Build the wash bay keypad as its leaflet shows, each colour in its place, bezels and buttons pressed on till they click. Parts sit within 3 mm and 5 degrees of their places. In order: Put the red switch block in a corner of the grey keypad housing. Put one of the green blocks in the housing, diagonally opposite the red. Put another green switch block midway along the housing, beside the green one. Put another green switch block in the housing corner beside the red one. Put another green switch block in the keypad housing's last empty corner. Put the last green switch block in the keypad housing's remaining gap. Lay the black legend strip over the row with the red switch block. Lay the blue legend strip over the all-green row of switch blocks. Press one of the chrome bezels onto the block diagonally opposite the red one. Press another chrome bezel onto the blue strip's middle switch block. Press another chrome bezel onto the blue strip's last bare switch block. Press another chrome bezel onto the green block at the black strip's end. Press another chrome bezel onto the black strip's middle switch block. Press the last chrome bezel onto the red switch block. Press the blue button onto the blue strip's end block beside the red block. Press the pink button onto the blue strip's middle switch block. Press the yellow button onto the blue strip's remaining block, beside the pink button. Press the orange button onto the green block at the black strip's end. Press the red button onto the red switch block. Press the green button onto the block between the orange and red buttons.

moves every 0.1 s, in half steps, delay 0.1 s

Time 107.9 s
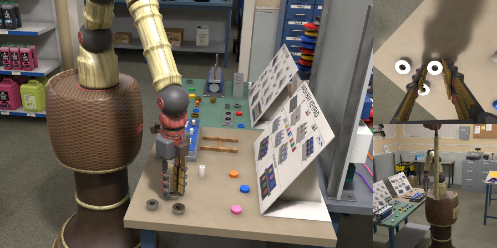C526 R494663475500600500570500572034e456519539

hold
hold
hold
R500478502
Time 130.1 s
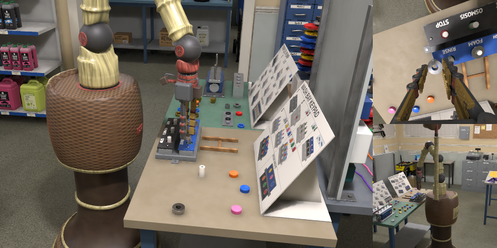C526 R504641531499600499533501594034e452493577

R512526536502494499500
R503524511502498500500
hold
hold
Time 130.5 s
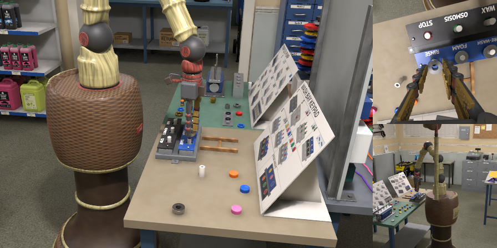C526 R507645540499600500527500596034e455494579

hold
hold
hold
hold
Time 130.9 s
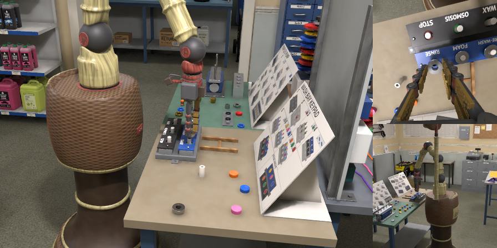C526 R507645540499600500527500596034e455494579

hold
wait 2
R498498500
hold
hold
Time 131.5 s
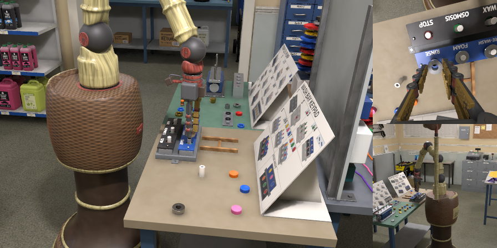C526 R507645540499600500527500596034e455494579

hold
R498500501
R496504501
R496510501
R498514501
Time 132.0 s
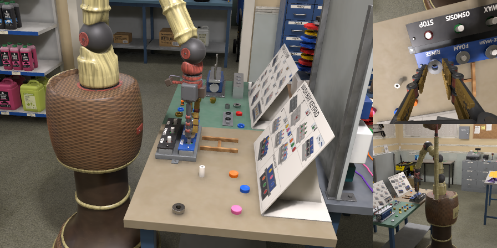C526 R507646540499600500527500596034e455495579

R498518501
R498520501
R498522501500500498500
R500518502
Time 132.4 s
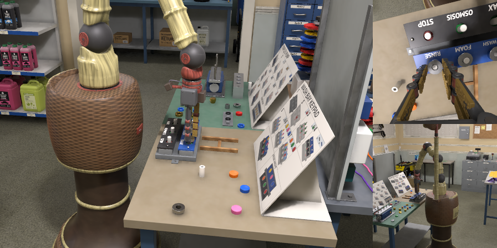C526 R507650540499600500527500596034e457497577

R498512501
hold
hold
R498502501500500500510
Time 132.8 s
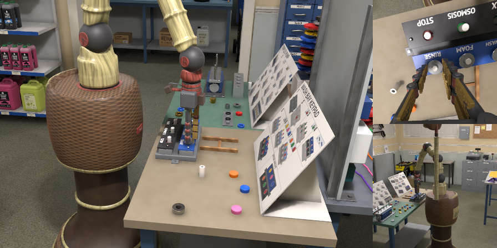C526 R507652539500600500527500596034e458498576

R498502501500500500507
hold
hold
hold
hold
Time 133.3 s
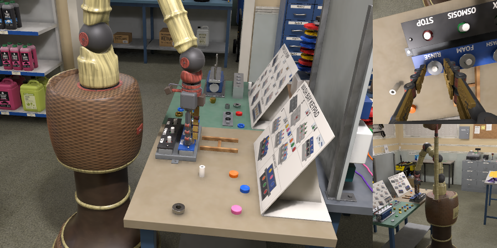C526 R507653539500600501527500596041e459498576

R497490503
R497482503
R497480503500500500479
R496486501
